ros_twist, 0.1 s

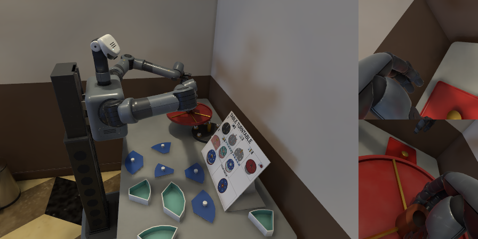R 544 125 162, 0 0 -100, 51 86 0, 38, tips 16 19 123, 26 74 125, 6 73 124, -13 42 56. L 622 463 153, -1 0 -100, -61 -79 0, 52, tips 17 -12 124, 27 -81 125, 6 -81 125, -13 -40 67. Base. Camera 81 -1093 841, 27 82 -51, 95 -30 2

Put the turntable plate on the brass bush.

right_twist: {linear: {x: 0.186, y: -0.146, z: 0.063}, angular: {x: -0.01, y: -0.08, z: -0.18}}
right_gripper: {position: 0.023}
right_thumb: {thumb_x: 0.000, thumb_y: 0.000, thumb_z: 0.000}
right_index: {index_x: 0.000, index_y: 0.000, index_z: 0.000}
right_middle: {middle_x: 0.000, middle_y: 0.000, middle_z: 0.000}
right_ring: {ring_x: 0.000, ring_y: 0.000, ring_z: 0.000}
left_twist: {linear: {x: 0.000, y: 0.000, z: 0.000}, angular: {x: 0.00, y: 0.00, z: 0.00}}
left_gripper: {position: 0.052}
left_thumb: {thumb_x: 0.000, thumb_y: 0.000, thumb_z: 0.000}
left_index: {index_x: 0.000, index_y: 0.000, index_z: 0.000}
left_middle: {middle_x: 0.000, middle_y: 0.000, middle_z: 0.000}
left_ring: {ring_x: 0.000, ring_y: 0.000, ring_z: 0.000}
cmd_vel: {linear: {x: 0.000, y: 0.000}, angular: {z: 0.00}}
